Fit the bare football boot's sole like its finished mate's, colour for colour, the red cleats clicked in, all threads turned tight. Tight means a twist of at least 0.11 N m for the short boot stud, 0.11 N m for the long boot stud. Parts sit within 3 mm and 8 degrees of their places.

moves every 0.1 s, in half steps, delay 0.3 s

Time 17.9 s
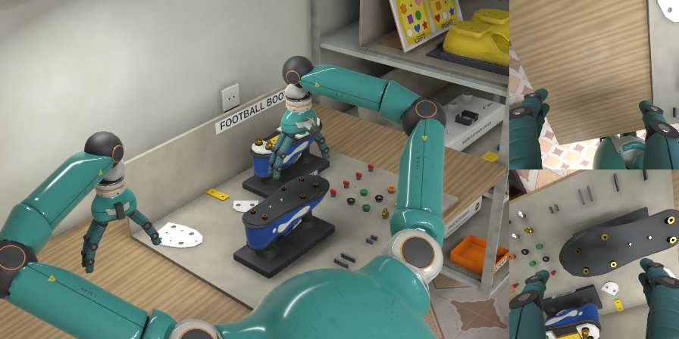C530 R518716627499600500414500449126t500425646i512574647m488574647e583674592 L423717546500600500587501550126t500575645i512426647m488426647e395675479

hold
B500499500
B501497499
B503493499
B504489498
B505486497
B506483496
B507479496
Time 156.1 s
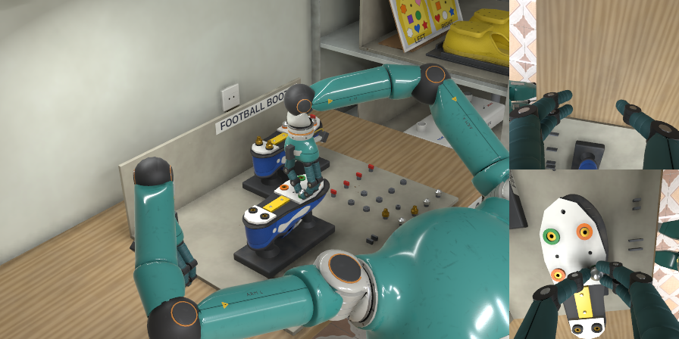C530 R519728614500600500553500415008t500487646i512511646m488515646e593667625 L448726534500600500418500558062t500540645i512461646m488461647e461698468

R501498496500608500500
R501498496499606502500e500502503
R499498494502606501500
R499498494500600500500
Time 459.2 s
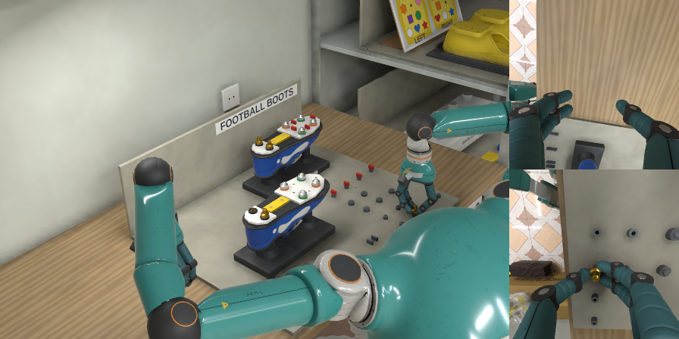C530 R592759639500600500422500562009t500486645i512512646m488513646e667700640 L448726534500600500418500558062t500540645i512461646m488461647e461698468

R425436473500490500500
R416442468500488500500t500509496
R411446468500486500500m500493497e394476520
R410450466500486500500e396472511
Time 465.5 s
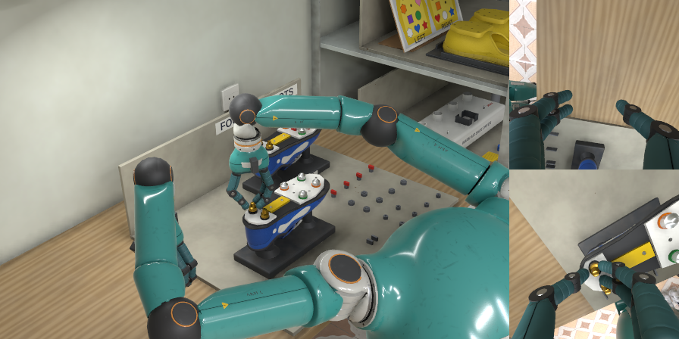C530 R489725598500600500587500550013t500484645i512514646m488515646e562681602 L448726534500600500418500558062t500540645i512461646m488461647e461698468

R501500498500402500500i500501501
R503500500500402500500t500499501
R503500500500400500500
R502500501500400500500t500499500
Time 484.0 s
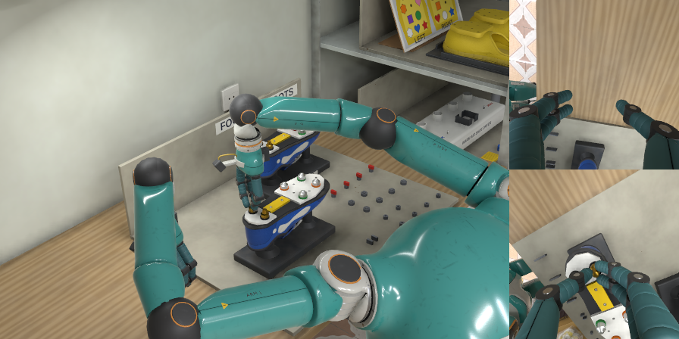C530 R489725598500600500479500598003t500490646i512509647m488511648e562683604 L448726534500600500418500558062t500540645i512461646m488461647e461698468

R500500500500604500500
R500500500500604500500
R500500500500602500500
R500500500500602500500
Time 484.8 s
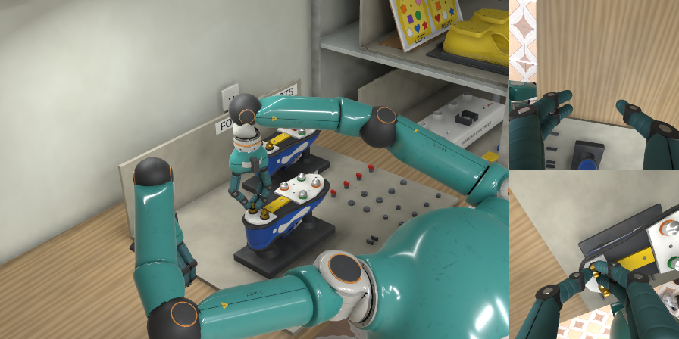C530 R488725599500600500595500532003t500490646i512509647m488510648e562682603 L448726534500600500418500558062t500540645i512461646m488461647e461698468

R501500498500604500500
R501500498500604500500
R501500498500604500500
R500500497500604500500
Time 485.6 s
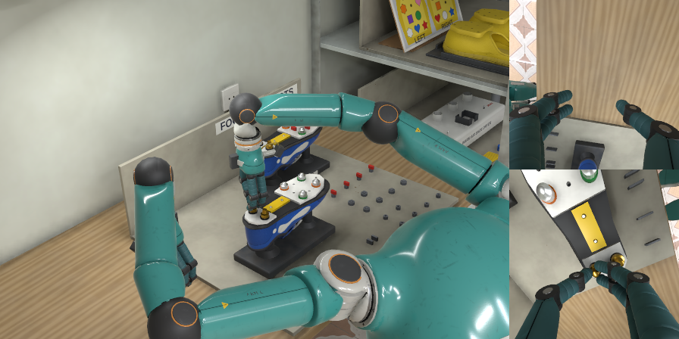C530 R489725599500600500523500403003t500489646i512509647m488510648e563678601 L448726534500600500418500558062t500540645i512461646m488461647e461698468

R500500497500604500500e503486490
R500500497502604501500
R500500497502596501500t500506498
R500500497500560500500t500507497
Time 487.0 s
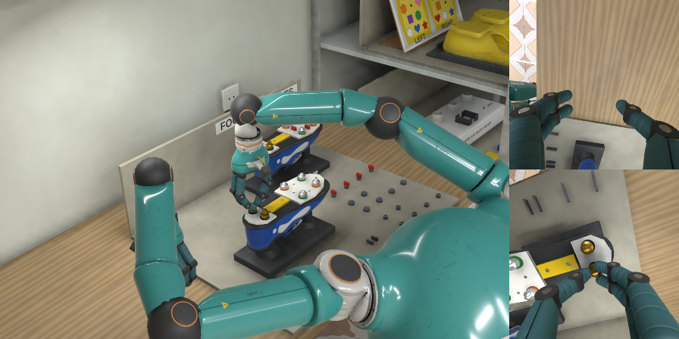C530 R489725599500600500416500445004t500488646i512508646m488510647e564674598 L448726534500600500418500558062t500540645i512461646m488461647e461698468

R498500503496418502500t500495499m500506499
R498502503497424500500i500505500
R499506502499452502500m500501500
R500512500t500501500
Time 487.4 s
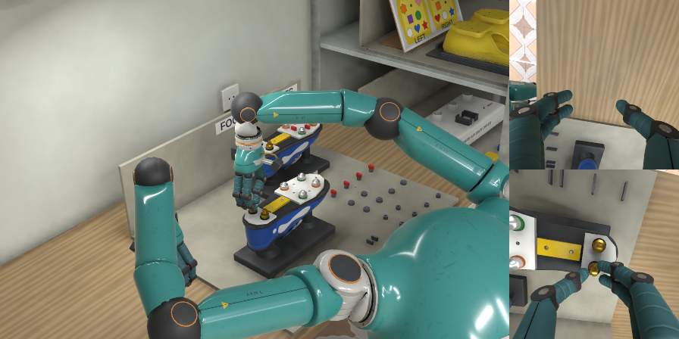C530 R489725599499600497457497410015t500482646i512513647m488515647e564676601 L448726534500600500418500558062t500540645i512461646m488461647e461698468

R500510500500498500500
R500508500
hold
R500502500
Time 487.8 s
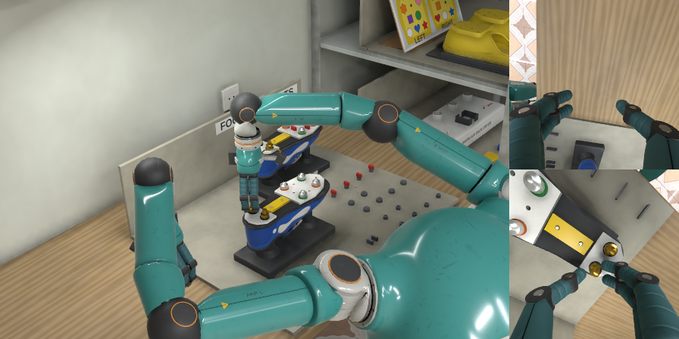C530 R489727600499600496493496400021t500480646i512518647m488519647e563678602 L448726534500600500418500558062t500540645i512461646m488461647e461698468

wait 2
Rt500505500i500495500m500494500
R502500501
R502500501500502500500t500505500i500495500m500494500
Rt500505500i500499500m500494500
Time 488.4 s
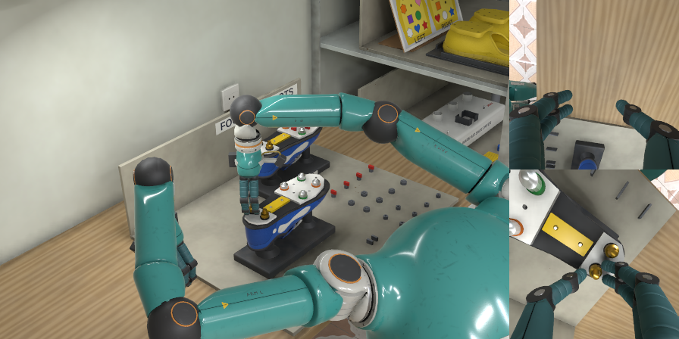C530 R489728600500600496492496400021t500481646i512518647m488519647e563679602 L448726534500600500418500558062t500540645i512461646m488461647e461698468

Rt500501499i500498499m500498499
R500500500500502500500t500508496i500492497m500493497
Rt500515492i500486494m500488494
R502498501500508500500t500515493i500488495
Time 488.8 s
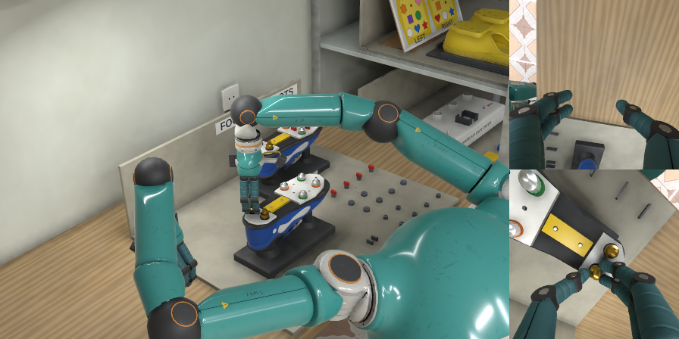C530 R489728600500600496492496400011t500486646i512515647m488513648e564678603 L448726534500600500418500558062t500540645i512461646m488461647e461698468

R503498500500536500500
R503498500500568500500i500488496
R504498501500582500500t500515494
R506498499500586500500t500517493i500486495m500488495
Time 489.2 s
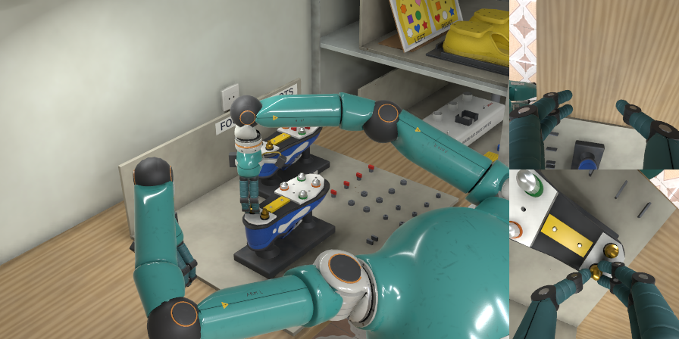C530 R489728600499600496485496401008t500487645i512513646m488511646e564678603 L448726534500600500418500558062t500540645i512461646m488461647e461698468

R504498498501586498500t500518492i500485494m500486494e507480490
R504498498501580498500t500518491i500483493m500485494
R502498497500550500500
R501498498500518500500
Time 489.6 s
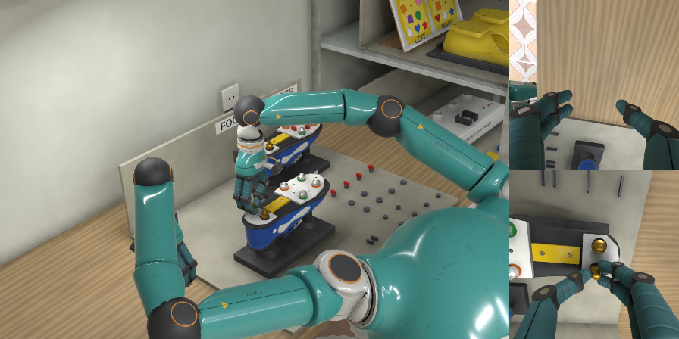C530 R489728600497600497431495428007t500488645i512513647m488511646e566674603 L448726534501600500418500558062t500540645i512461646m488461647e461698468

hold
hold
R501498498500498500500t500514493i500487494m500489495
R500498500500496500500t500505498i500496499m500496499
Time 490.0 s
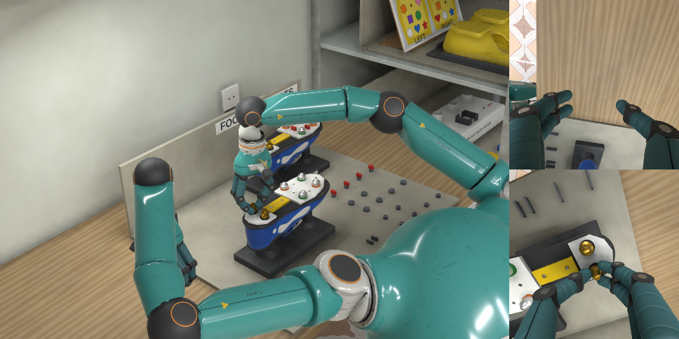C530 R490728600497600498413496451007t500488645i512513647m488511646e567673602 L448726534500600500418500558062t500540645i512461646m488461647e461698468

R500498500500488500500t500499500i500501500m500501500
R500498500500476500500t500498500i500502500m500502500
R500500500500444500500t500497500i500503500m500503500
R498500499500414500500t500496500i500504500m500504500
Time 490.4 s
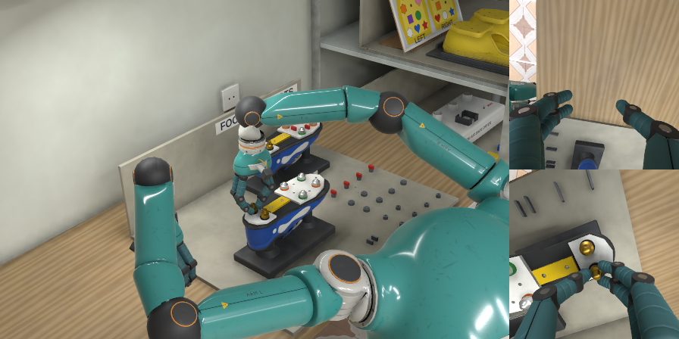C530 R490728600497600498414496449008t500487645i512514647m488512647e567673602 L448726534500600500418500558062t500540645i512461646m488461647e461698468

R497500500500398500500t500496500m500505500
R497500500500396500500t500497500i500501500m500504500
R496500499500396500500
R496500499500396500500t500499500m500501500
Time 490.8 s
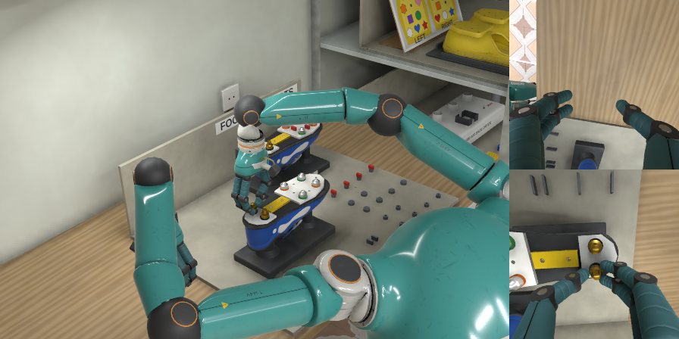C530 R489728600498600496440496420015t500484645i512517647m488515647e566675603 L448726534500600500418500558062t500540645i512461646m488461647e461698468

R497500498498396499500
R500500497498396499500
R501502498500396500500
R503506500500396500500i500503500
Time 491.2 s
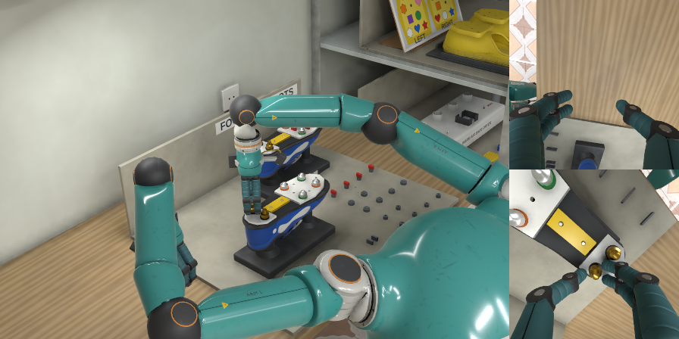C530 R488727599501600496523496403020t500481645i512518647m488519647e562681601 L448726534500600500418500558062t500540645i512461646m488461647e461698468

R501504498499396502500i500503500
R500500497500396500500
R502504504502394501500
R505506504500394500500m500506502
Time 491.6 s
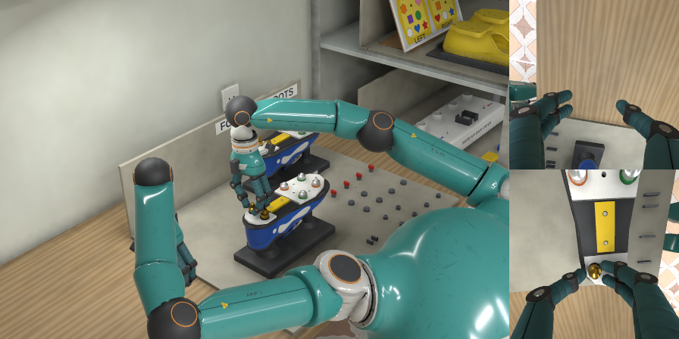C530 R488727598504600497584495447020t500481645i512518646m488517646e560683599 L448726534500600500418500558062t500540645i512461646m488461647e461698468

R503504500500394500500m500507502
R502498497499396502500m500502500
R502498497499396502500e510488513
R503500500500396500500
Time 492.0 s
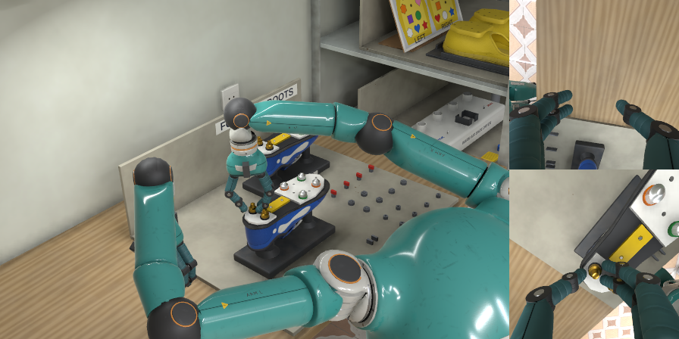C530 R489728599505600501597495522021t500481645i512519646m488518647e560684599 L448726535500600500418500558062t500540645i512461646m488461647e461698468

R503500500500398500500
R502500501500396500500
R502500501500396500500
R502500501500402500500
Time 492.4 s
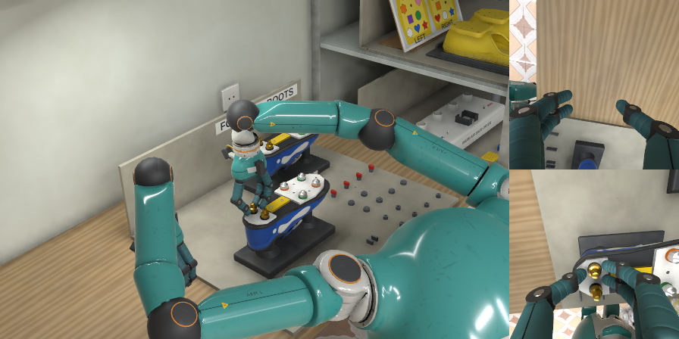C530 R489728598503600503562495578021t500481645i512519646m488519646e561682601 L448726534500600500418500558062t500540645i512461646m488461647e461698468

R503500500497430500500
R503500500498462499500
R500500500500484500500
hold
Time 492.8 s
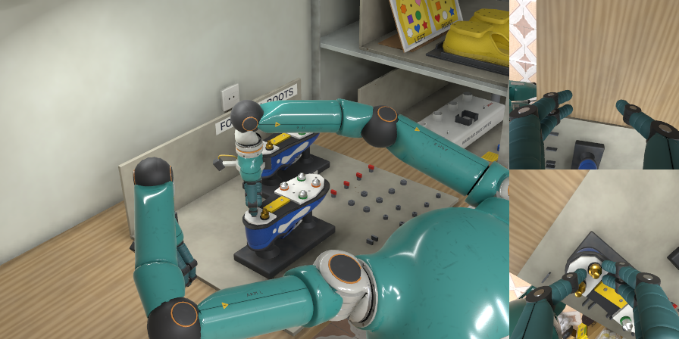C530 R490728598499600505484495599021t500481645i512519646m488519646e563683606 L448726534500600500418500558062t500540645i512461646m488461647e461698468

hold
hold
R498500499t500505500i500496500m500496500
R497498498500502500500
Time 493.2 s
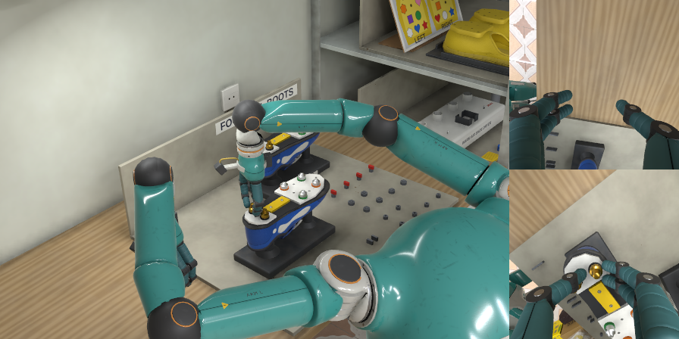C530 R490728598499600504473496596021t500481645i512519646m488519646e563683606 L448726534500600500418500558062t500540645i512461646m488461647e461698468

Rt500505500i500496500m500496500
R498500499500502500500t500505500i500495500m500495500
Rt500505500i500498500
R500500500500502500500t500503499i500498499m500498499
Rt500510495i500492497m500492497
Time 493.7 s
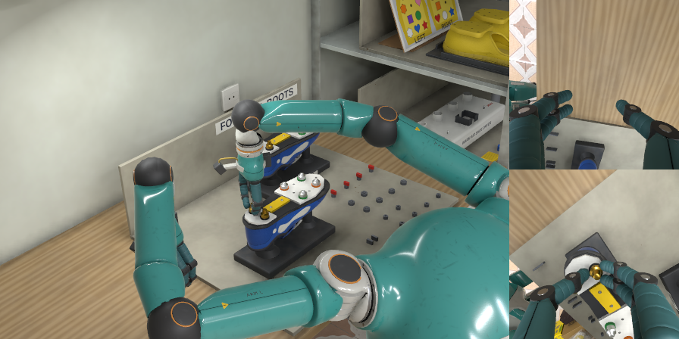C530 R489727598499600504474496596013t500485645i512516647m488515646e563683606 L448726534500600500418500558062t500540645i512461646m488461647e461698468

Rt500518491i500486494m500486494
R500500500500502500500t500519490i500484494m500484493
R500500500500506500500t500519490i500485494m500483493
R500500500500524500500t500519490
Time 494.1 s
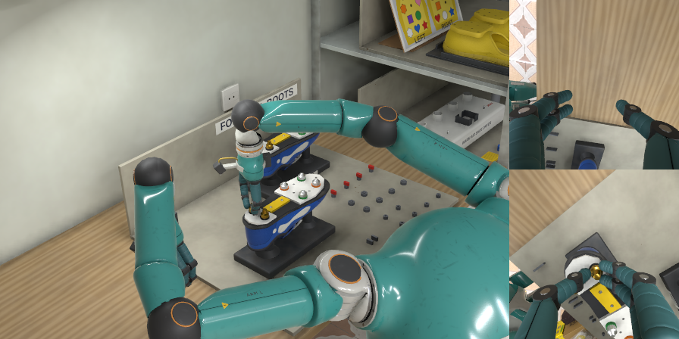C530 R489727598499600504475496597009t500488645i512514646m488514647e563683606 L448726534500600500418500558062t500540645i512461646m488461647e461698468

R498500499500546500500
R498502499500556500500m500486494
R498502499500556500500
R500502500500546500500
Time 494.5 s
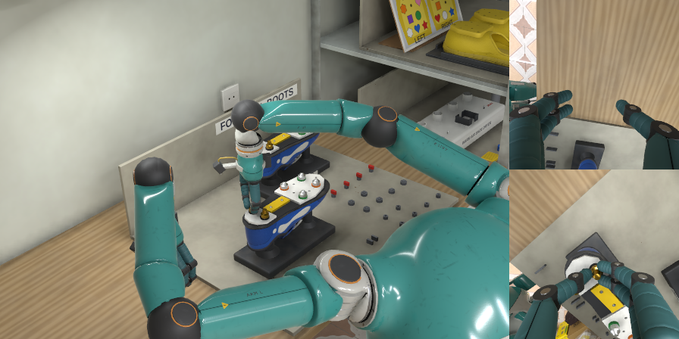C530 R489727598499600504488496599006t500489644i512512646m488512646e562683605 L448726534500600500418500558062t500540645i512461646m488461647e461698468

R501502498500532500500
R501502498500518500500
hold
hold
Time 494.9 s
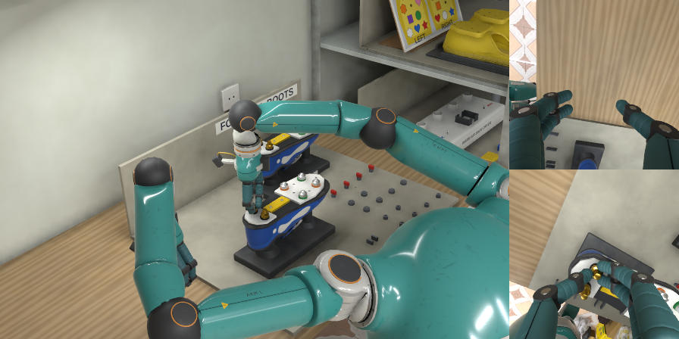C530 R489727598501600504524496597005t500489644i512512646m488512646e562683603 L448726534500600500418500558062t500540645i512461646m488461647e461698468

R501502498498530499500
R501502498500558500500
R502502497500554500500
R502502497500536500500
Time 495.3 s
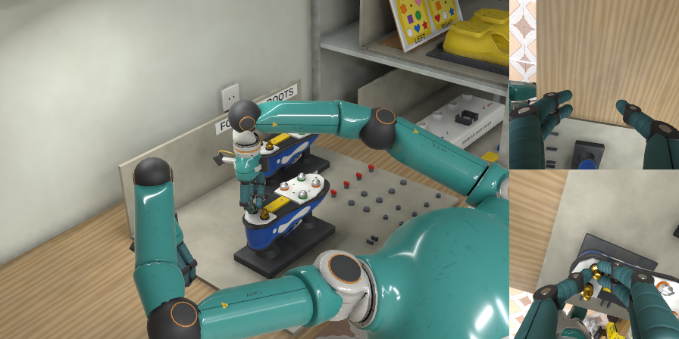C530 R489727598501600504532496595005t500490644i512512646m488512646e561683602 L448726534500600500418500558062t500540645i512461646m488461647e461698468

R502502497500518497500
hold
hold
R504502495
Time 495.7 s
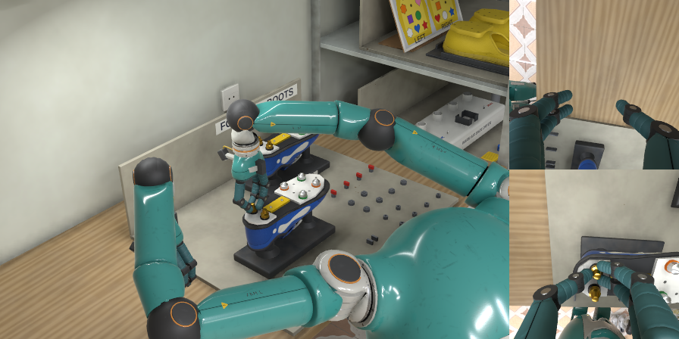C530 R488727598502600504561496579005t500490644i512512646m488512646e561683601 L448726534501600500418500558062t500540645i512461646m488461647e461698468

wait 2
R504502495500498500500t500509496i500493497m500493497
R504502495500496500500t500499500i500499500m500499500
R502502497498490499500t500498500i500502500m500501500
R501502498498484499500t500498500i500503500m500503500
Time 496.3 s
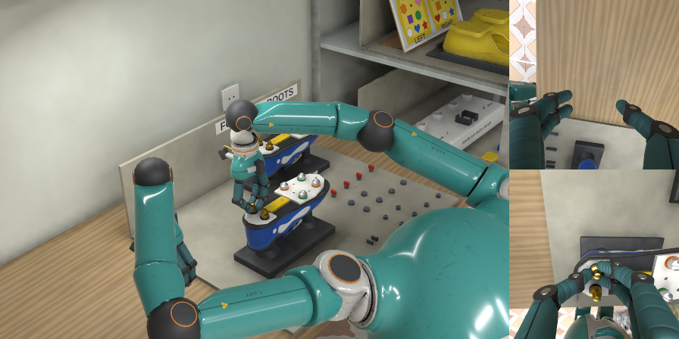C530 R488727598503600504562495578005t500490644i512512646m488512646e560683600 L448726534501600500418500558062t500540645i512461646m488461647e461698468

R500504500498484499500t500497500i500503500m500504500
R499502502500488500500t500492500i500507500m500509500
Rt500491500i500508500m500509500
R500500500t500493501m500506501
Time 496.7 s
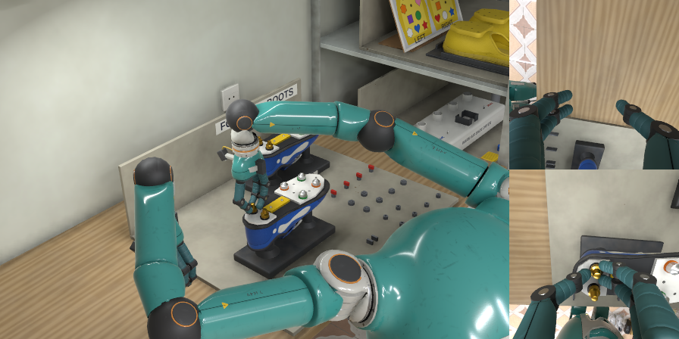C530 R489727598503600504555495583012t500486644i512516646m488514646e560683601 L448726534500600500418500558062t500540645i512461646m488461647e461698468

R500500500i500502501m500502501
hold
Rt500503500i500497500m500496500
R502500501496498502500t500503499i500498499m500497499
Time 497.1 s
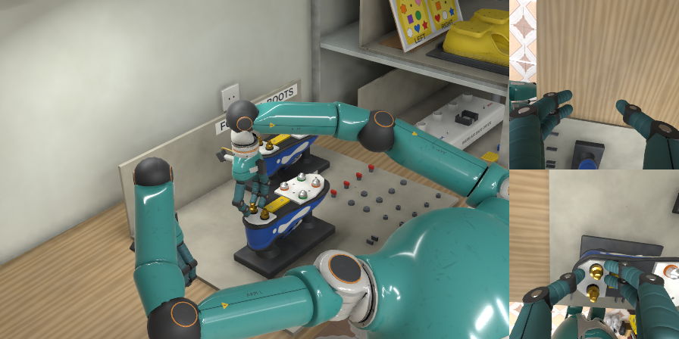C530 R488728598502600504553495585028t500477645i512523647m488522647e560683601 L448726534500600500418500558062t500540645i512461646m488461647e461698468

R502500501492494504500t500510497i500493498m500492498
R500500503492488504500t500502499i500498499m500498499
R500500500496474502500t500508497i500493498m500493498
R501500498500444500500t500500501i500499500m500499500
R501500498503414500500t500506499i500495499m500495499
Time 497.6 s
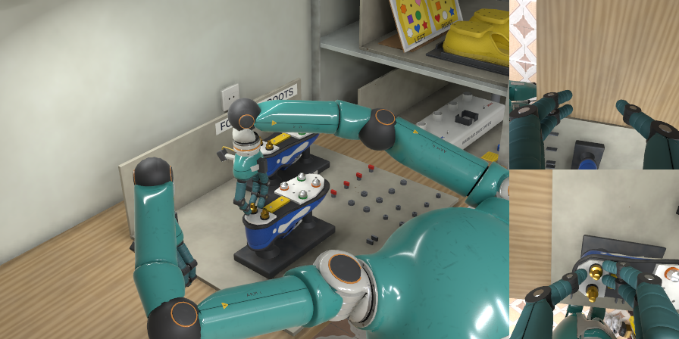C530 R489728598500600500549500587016t500484644i512518645m488517645e562683604 L448726534500600500418500558062t500540645i512461646m488461647e461698468

R503500500504402501500t500494503i500503502m500504502
R503500500504404501500t500494502m500505502
R503502500504430501500t500493502m500506502e504494508
R503502500503462500500t500497500m500502500
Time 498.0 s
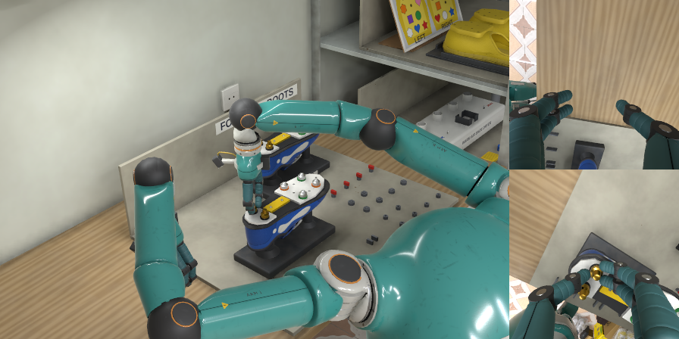C530 R489727598500600501505499600011t500487643i512515645m488514645e562684604 L448726534500600500418500558062t500540645i512461646m488461647e461698468

R503500500503484500500t500499500
R500500500m500499500
R500500500500500500500
R500500500
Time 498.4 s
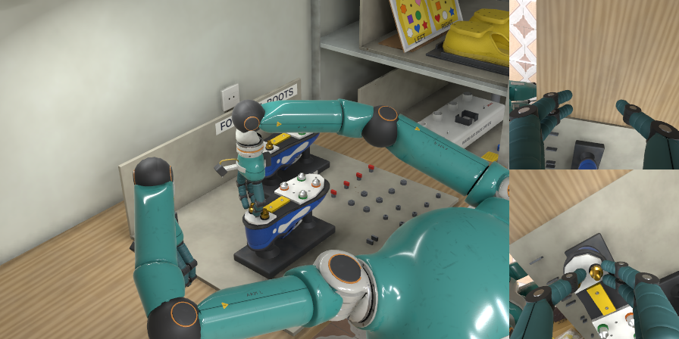C530 R489728598498600504461496592022t500480645i512518647m488519647e563683606 L448726534500600500418500558062t500540645i512461646m488461647e461698468

hold
hold
hold
R502500501t500503500i500496500m500496500
Rt500505500i500495500m500494500
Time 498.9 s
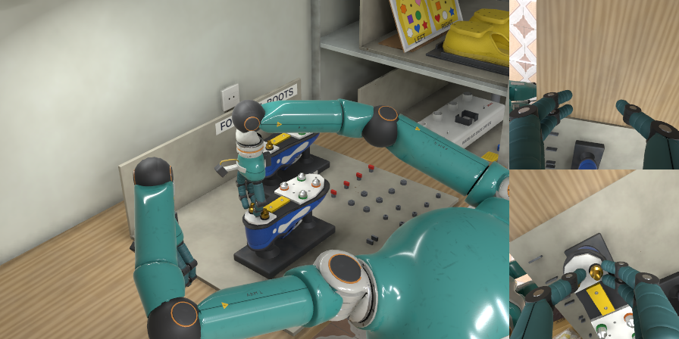C530 R489728598498600504461496592021t500480645i512518647m488519647e563683606 L448726534500600500418500558062t500540645i512461646m488461647e461698468

R502500501500502500500i500495500m500494500
Rt500505500i500499500m500494500
R500500500t500505500m500494499
R500500500500502500500t500505500m500499499
Rt500504498i500494498m500496498
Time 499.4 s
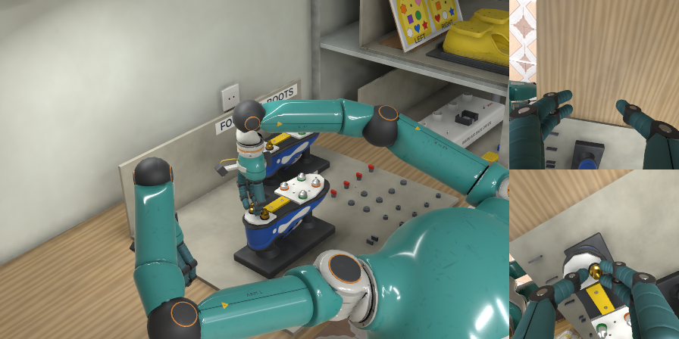C530 R490728598498600504461496592013t500484645i512515647m488514647e563683607 L448726534500600500418500558062t500540645i512461646m488461647e461698468

Rt500511494i500488495m500489495
Rt500518491i500482493m500483493
R500500500500506500500t500519490i500482493m500483493
R501498498500526500500t500519490i500483493
R500498497500546500500
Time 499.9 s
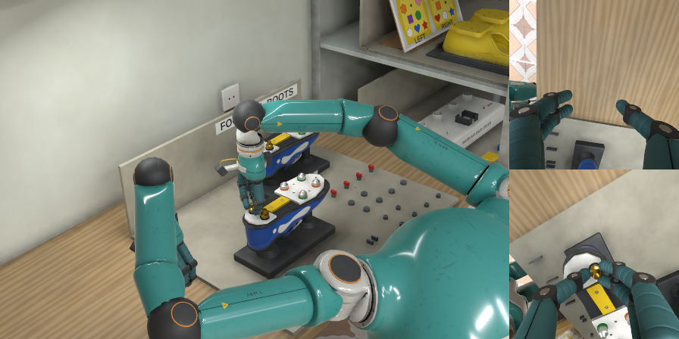C530 R490728598499600504462496593008t500487645i512514646m488511646e563683607 L448726534500600500418500558062t500540645i512461646m488461647e461698468

R500498497500556500500
R500498497500556500500
R501498498500546500500
R501500498500534500500
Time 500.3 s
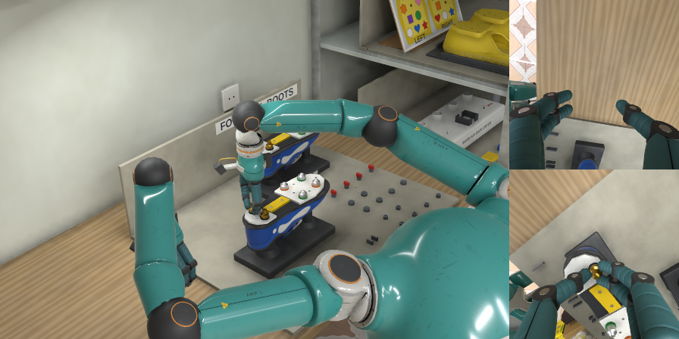C530 R490728598499600504480496598007t500488645i512513646m488510647e563683606 L448726534500600500418500558062t500540645i512461646m488461647e461698468

R503500500500518500500t500518491i500486494m500482491
R504500498500506500500
hold
R506500499
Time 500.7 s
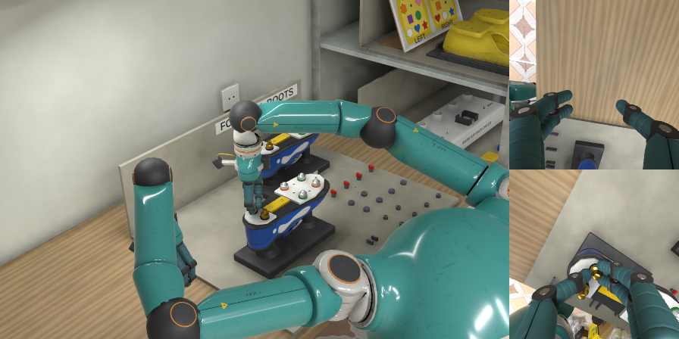C530 R489728598501600504515496599006t500489644i512512646m488512647e562683604 L448726534501600500418500558062t500540645i512461646m488461647e461698468

hold
hold
Rt500509496i500493497m500490496
R506500499500496500500t500499500i500499500m500499500
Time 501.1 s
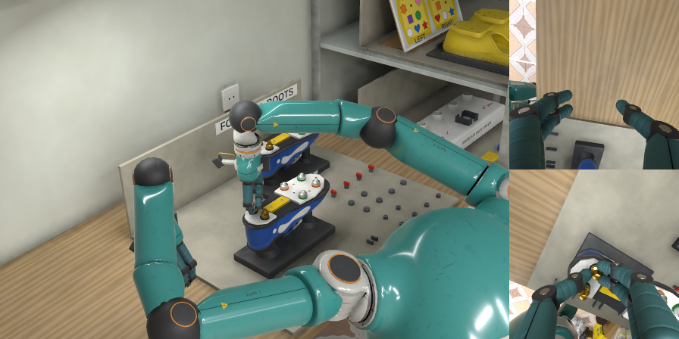C530 R489728598500600504516496599006t500489644i512512646m488512647e562683604 L448726534501600500418500558062t500540645i512461646m488461647e461698468

R504500501500490500500t500498500i500501500m500501500
R502500501500484497500t500498500i500503500m500503500
R500502500500486497500t500497500i500503500m500504500
R498502499500490500500t500492500i500507499m500510499
Ri500507499m500508499
R499500502500498500500t500495501
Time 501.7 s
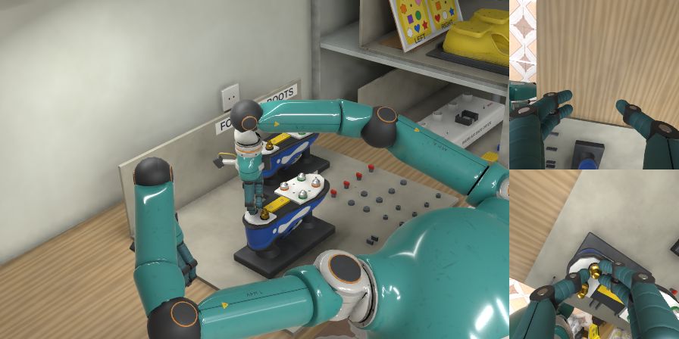C530 R489727598501600504508496600012t500485644i512515647m488514647e562683604 L448726534500600500418500558062t500540645i512461646m488461647e461698468

Rt500498501m500502500
Ri500500501
R500498500t500503500i500497501m500496500
R502484501t500505500i500496500m500495500
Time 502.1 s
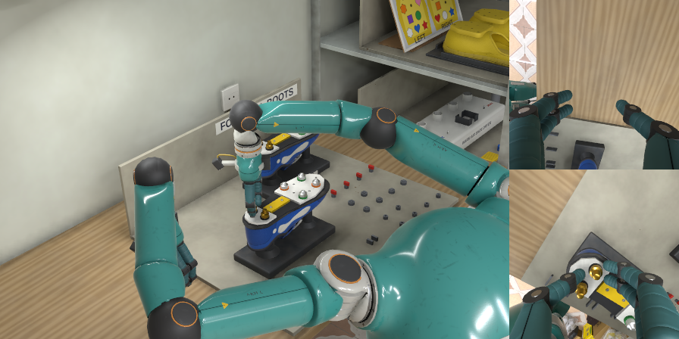C530 R489728598500600504504496600026t500478645i512522646m488522647e562683604 L448726534500600500418500558062t500540645i512461646m488461647e461698468

R504468505i500495500m500495500
R517458523t500502499i500497499m500498499
R534454544t500509497i500492498m500493498
R550462566499504502500t500503499i500498499m500498499
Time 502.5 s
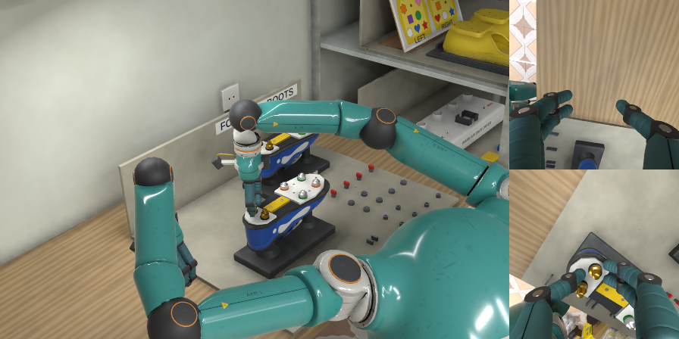C530 R489725598500600504504496600021t500481645i512520647m488519647e562682603 L448726534500600500418500558062t500540645i512461646m488461647e461698468

R559476578497506500500t500509497i500494498m500493498
R563490586498506499500t500496502i500502501m500502501
R563496586498504499500e563492563
R566504585498504499500
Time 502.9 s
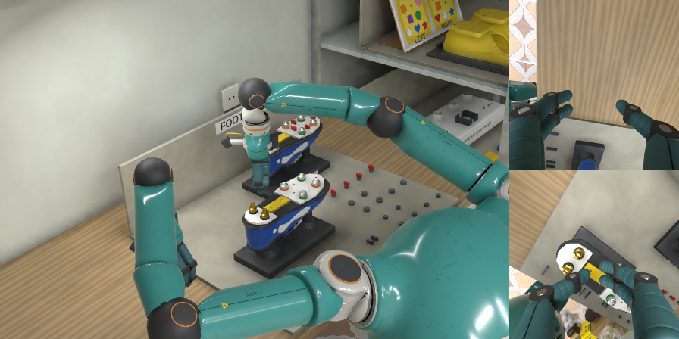C530 R496717607500600504505496600010t500487644i512514645m488514645e568678610 L448726534500600500418500558062t500540645i512461646m488461647e461698468

R564510584500506500500
R563520586500506500500
R562526583498506499500
R561532582498506499500
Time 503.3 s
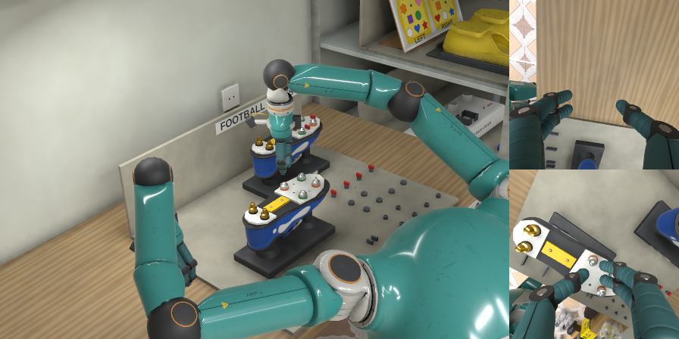C530 R511716628500600503510497599015t500483645i512516646m488516646e586677627 L448726534501600500418500558062t500540645i512461646m488461647e461698468

R559538578
R556548575499504502500
R554558571497506500500e554526531
R547570564498506499500
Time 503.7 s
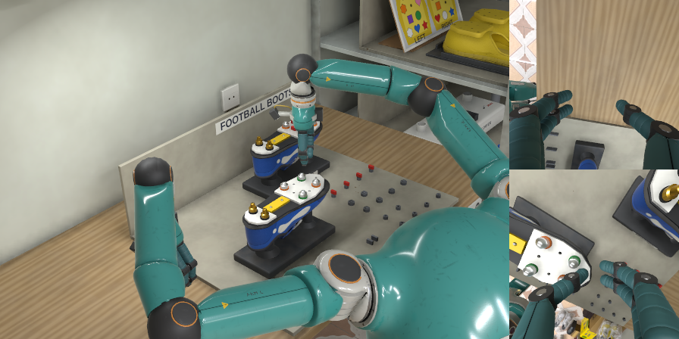C530 R523721644500600502514498599016t500483645i512516646m488516646e595680635 L448726534501600500418500558062t500540645i512461646m488461647e461698468

R542578554500506500500
R531580541500506500500
R521578529
R512568517500504500500
